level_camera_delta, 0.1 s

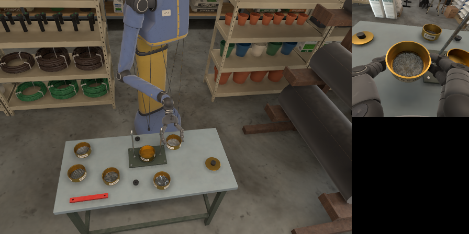R 73 1254 958, 17 55 -81, -98 -1 -21, 97, tips 0 -65 177, 15 54 178, -15 54 178. Base. Camera 1345, 5 73 68, 100 -8 0

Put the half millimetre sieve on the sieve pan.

R453489524499503500485t500519500i500483499m500484499 B500500500
